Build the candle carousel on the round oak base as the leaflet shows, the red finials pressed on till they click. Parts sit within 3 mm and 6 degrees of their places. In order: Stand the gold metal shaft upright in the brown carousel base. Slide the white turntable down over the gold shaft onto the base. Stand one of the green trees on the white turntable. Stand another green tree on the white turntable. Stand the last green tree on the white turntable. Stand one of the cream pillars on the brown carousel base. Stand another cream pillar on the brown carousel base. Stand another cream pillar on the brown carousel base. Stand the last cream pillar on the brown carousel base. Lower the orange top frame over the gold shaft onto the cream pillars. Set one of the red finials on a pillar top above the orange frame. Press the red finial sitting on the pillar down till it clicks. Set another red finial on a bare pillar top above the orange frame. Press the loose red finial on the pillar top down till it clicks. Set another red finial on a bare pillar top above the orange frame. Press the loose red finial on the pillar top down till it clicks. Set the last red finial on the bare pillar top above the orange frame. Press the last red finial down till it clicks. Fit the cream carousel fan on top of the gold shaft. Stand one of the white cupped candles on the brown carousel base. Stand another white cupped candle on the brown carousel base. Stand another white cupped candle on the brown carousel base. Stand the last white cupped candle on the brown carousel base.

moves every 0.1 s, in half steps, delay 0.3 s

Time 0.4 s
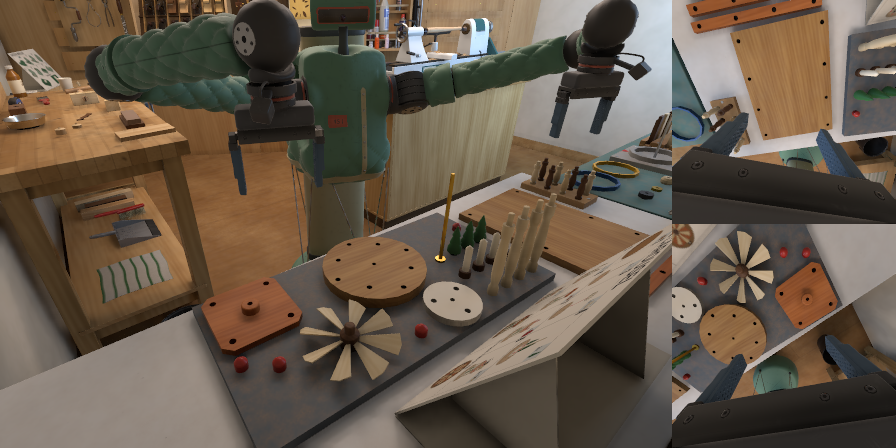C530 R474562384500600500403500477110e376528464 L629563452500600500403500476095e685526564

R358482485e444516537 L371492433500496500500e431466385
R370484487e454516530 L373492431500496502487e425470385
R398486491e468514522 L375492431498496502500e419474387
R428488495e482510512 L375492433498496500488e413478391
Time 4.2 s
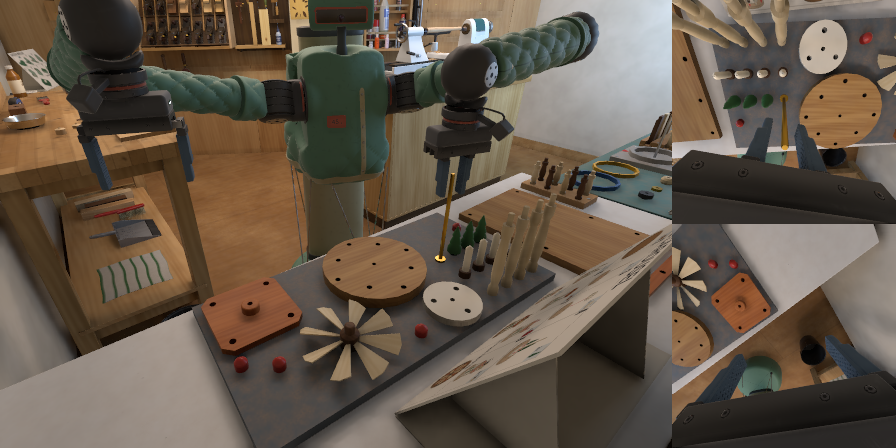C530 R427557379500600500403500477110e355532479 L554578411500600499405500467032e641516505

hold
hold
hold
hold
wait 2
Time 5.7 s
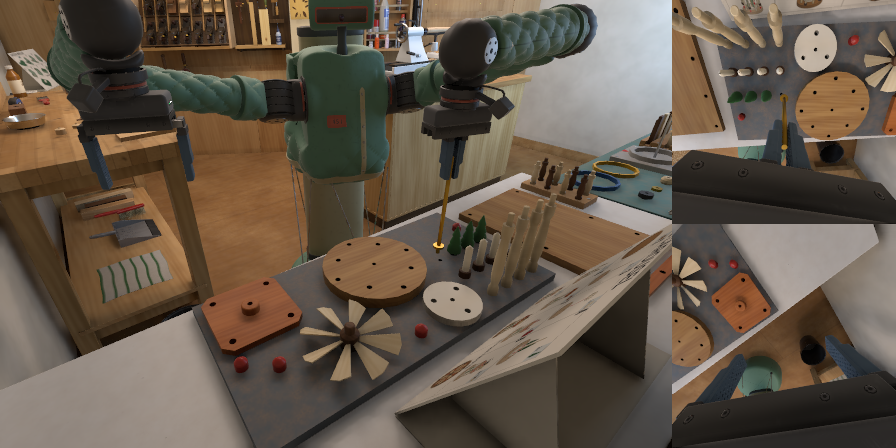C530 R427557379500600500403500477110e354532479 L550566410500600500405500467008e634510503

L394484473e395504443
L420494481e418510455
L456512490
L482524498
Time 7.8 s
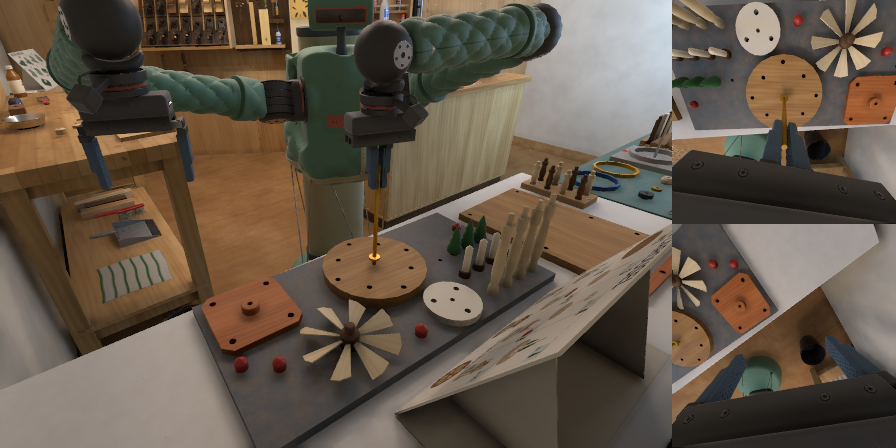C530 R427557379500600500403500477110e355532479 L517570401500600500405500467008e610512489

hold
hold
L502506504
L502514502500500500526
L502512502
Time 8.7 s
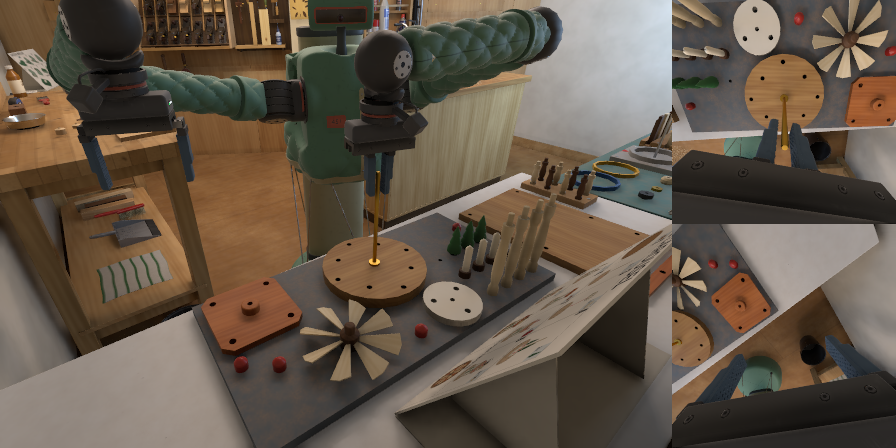C530 R427557379500600500403500477110e355532479 L518573401500600500405500467034e610513488

hold
hold
hold
L514496494494498498505
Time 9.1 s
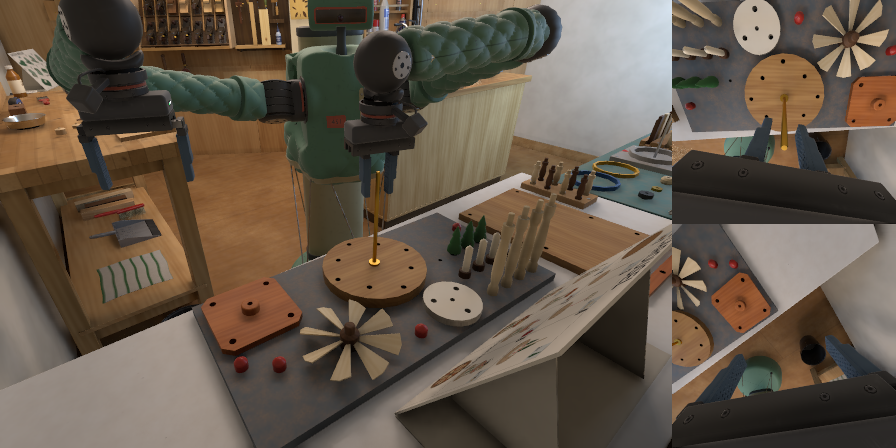C530 R427557379500600500403500477110e355532479 L517572401500600500405500467034e610513488

L530496482488496496517
L550498466478496492500
L566502455472496488530
L572510449468494488500e516496510
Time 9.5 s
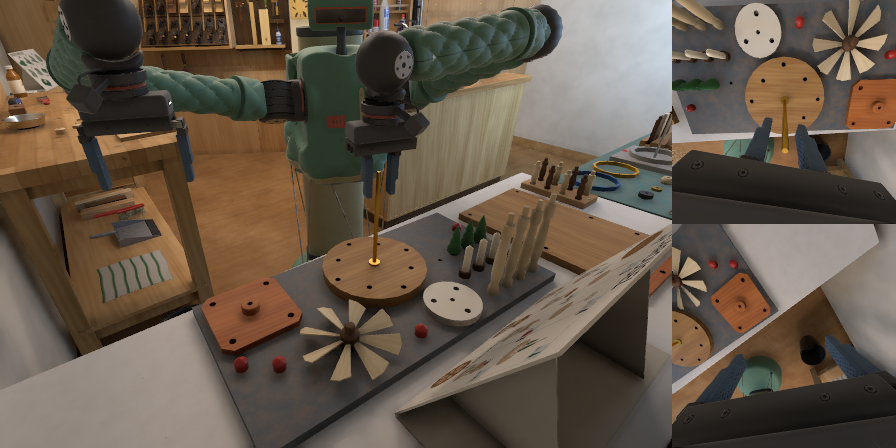C530 R427557379500600500403500477110e355532479 L520572398501600496406500466035e612512489

L571522447464494486516
L569540449460494484500
L570558451458492482516
L562574457458492482500e504520492
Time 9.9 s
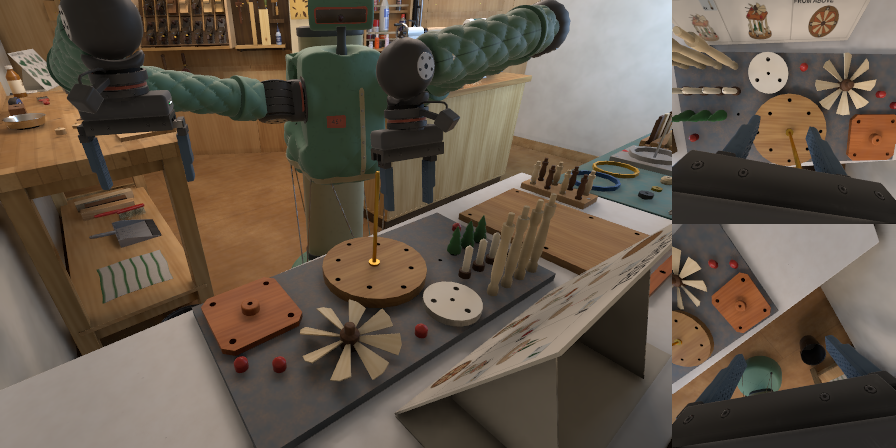C530 R427557379500600500403500477110e355532479 L534575388510596475407500463081e617509493

L552582463458492480511e492522484
L542578470462494482500e486528478
L532570478468496484500e484534476
L522556488478496490500e484534476
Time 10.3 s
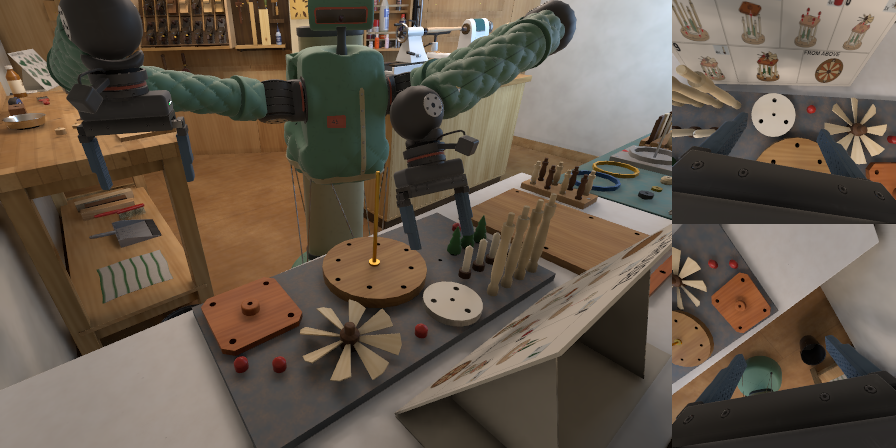C530 R427557379500600500403500477110e355532479 L547590378524583449410500457108e620511494

L512542496
L504526500496500498500
L502514502
L500504502
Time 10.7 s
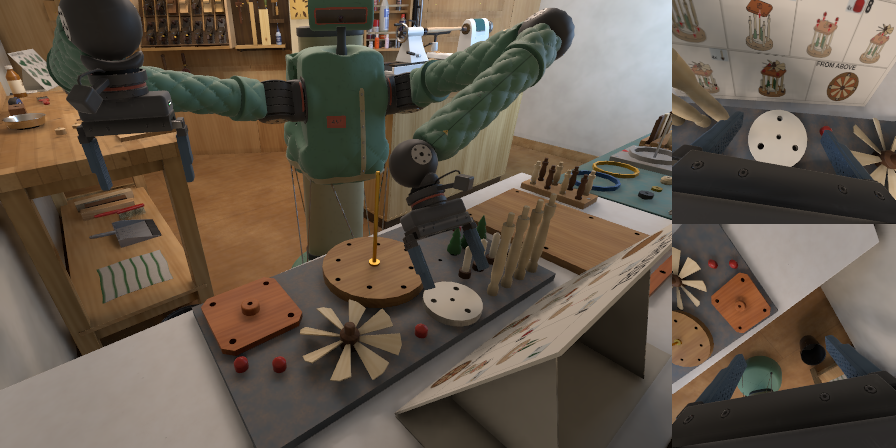C530 R427557379500600500403500477110e355532479 L552603374532571437411500455108e619515491

L502500502
hold
hold
hold
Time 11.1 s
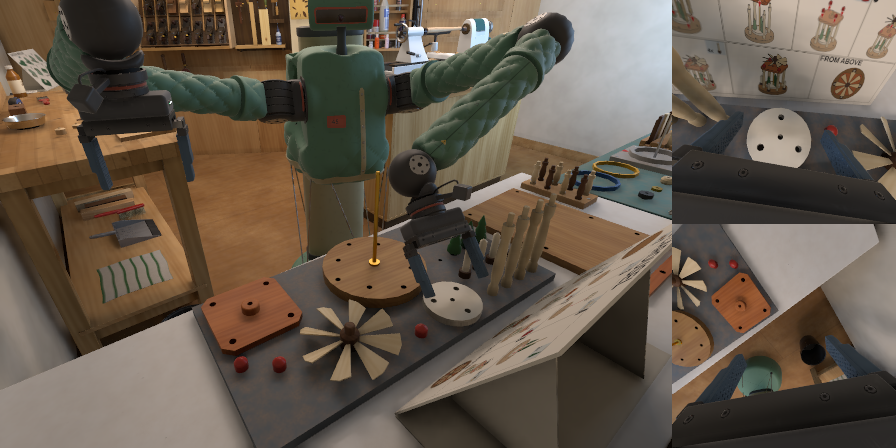C530 R427557379500600500403500477110e355532479 L552605374532571437411500455108e619516490

hold
L500496502
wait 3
L500512502
L500528502500498502500
L500538502e486532480
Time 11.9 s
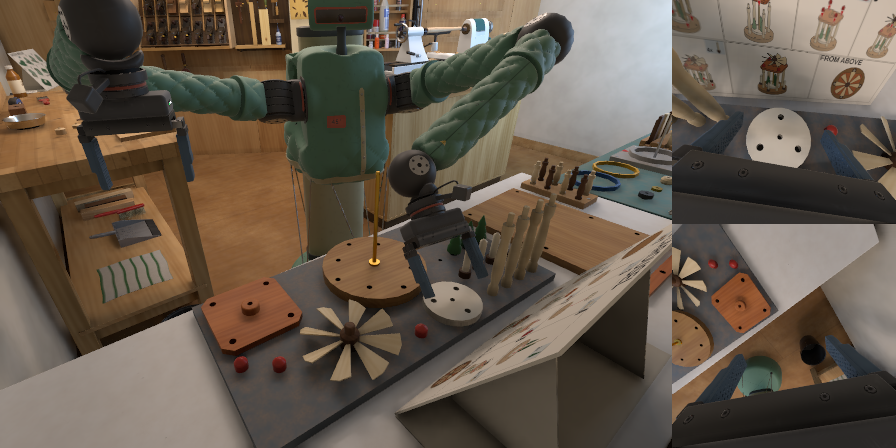C530 R427557379500600500403500477110e355532479 L552605374532571437411500455108e619517490

L502534502
L500522504
L502512504
L502504504
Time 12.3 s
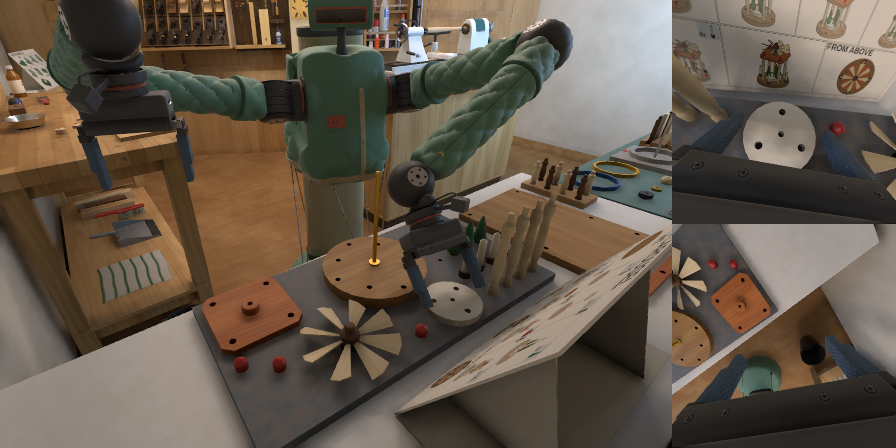C530 R427557379500600500403500477110e355532479 L551612374532571437411500454108e618520489

L502500502
hold
L500498502500500500460
L500498502500500500460
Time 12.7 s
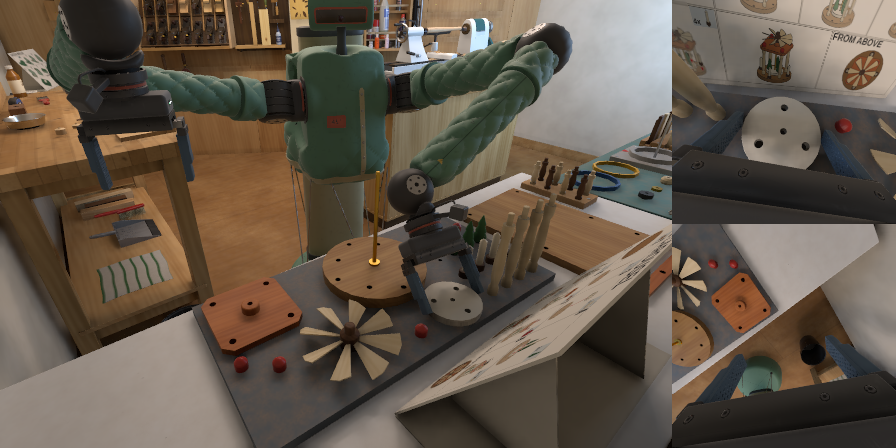C530 R427557379500600500403500477110e355532479 L551615374532571437411500454108e618522488

L502496502500500500460
L502496502498500500490
L502496504498500500490
L500496504500500500490
hold
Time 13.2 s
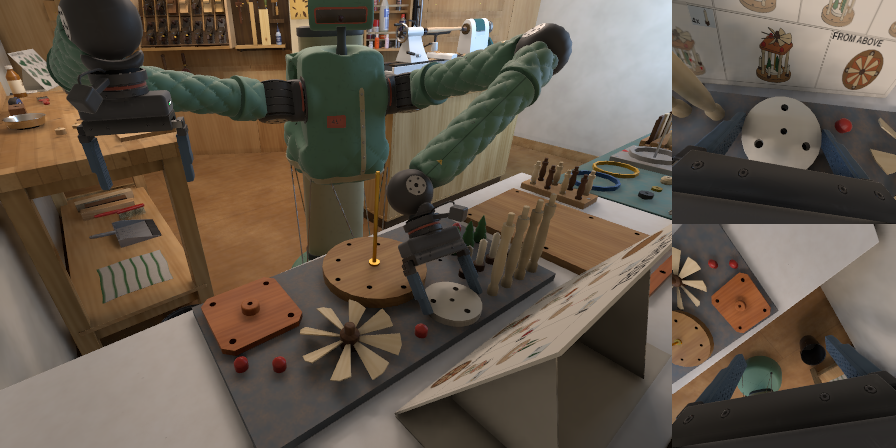C530 R427557379500600500403500477110e355532479 L551615374532571437411500454103e618522488

hold
hold
hold
hold
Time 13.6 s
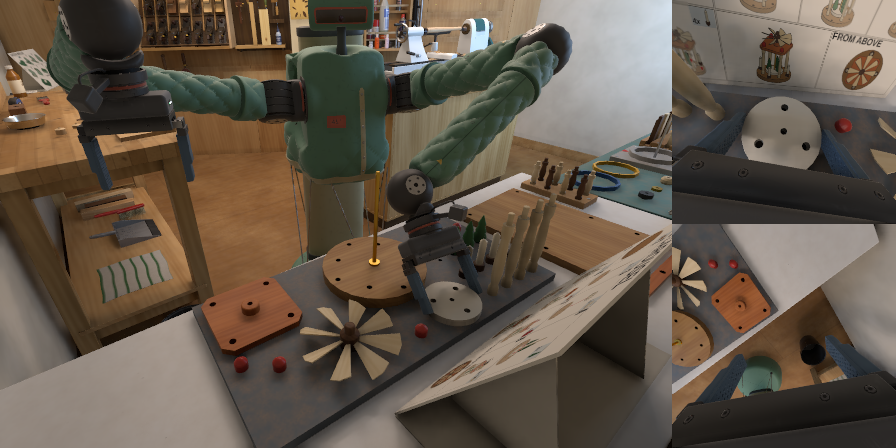C530 R427557379500600500403500477110e355532479 L551615374532571437411500454103e618522488

L502478502
L500456504e492490500
L494426510e490472506
L488404516e490462512
L486382522e492452518
L482368526e492448522
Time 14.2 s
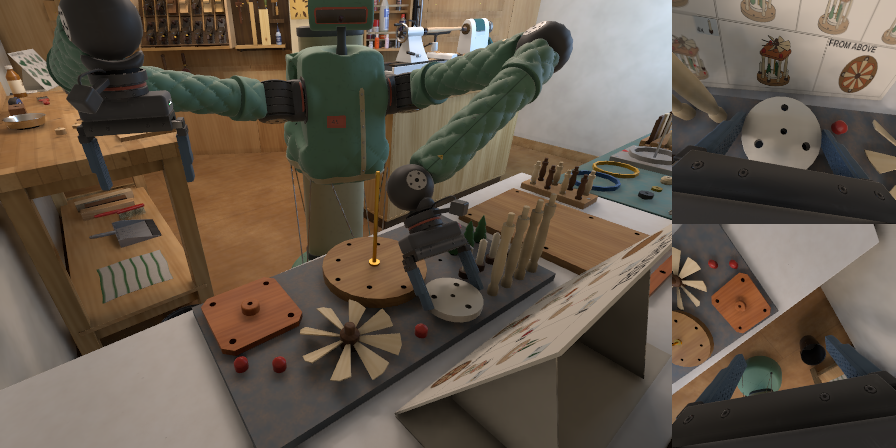C530 R427557379500600500403500477110e355532479 L551609374532571437411500454103e618517490

L474366534e488444524
L468380542e484450522
L463394550e482454518
L457408556e480460516
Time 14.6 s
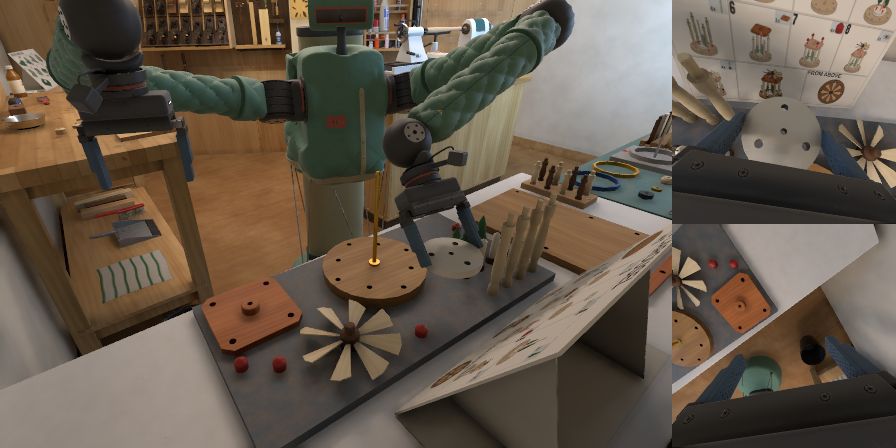C530 R427557379500600500403500477110e355532479 L547584379532571437411500454103e619503497

L453424562502500500500e476464512
L453438562e476470510
L461452552e478478504
L474468536e482490498
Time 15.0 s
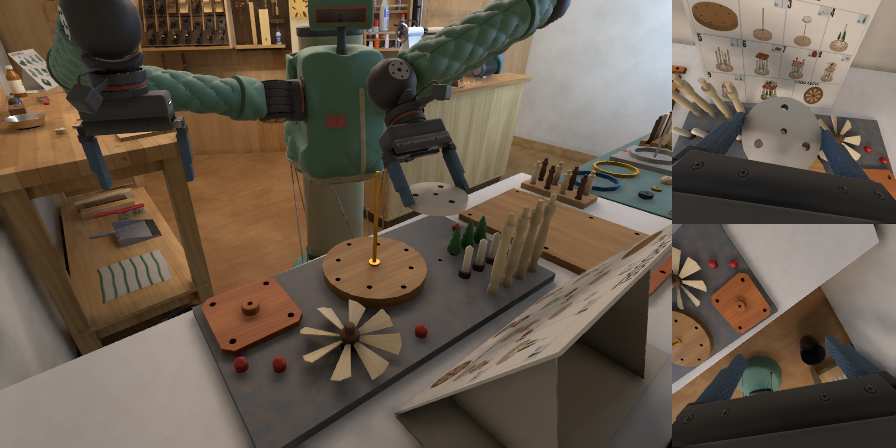C530 R427557379500600500403500477110e355532479 L539564389532571437411500455103e616492503

L486480522e486498494
L494488512e490504492
hold
L500494504
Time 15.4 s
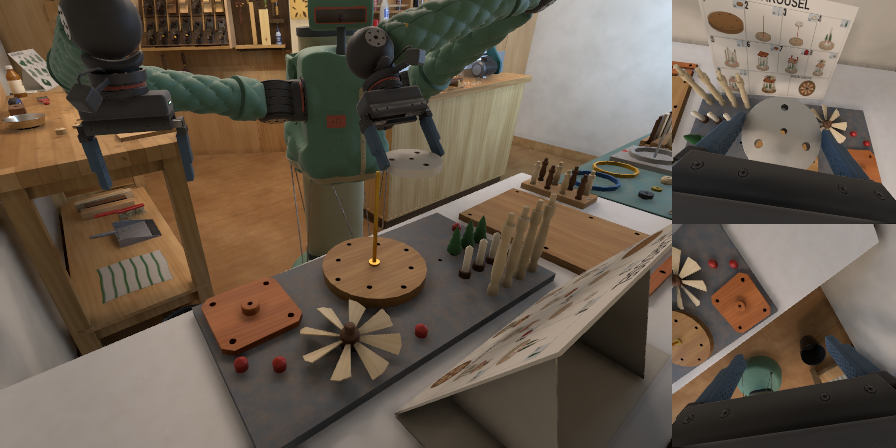C530 R427557379500600500403500477110e355532478 L531555399532571438411500455103e614487506

hold
hold
hold
L478498502
L456500500498500500500
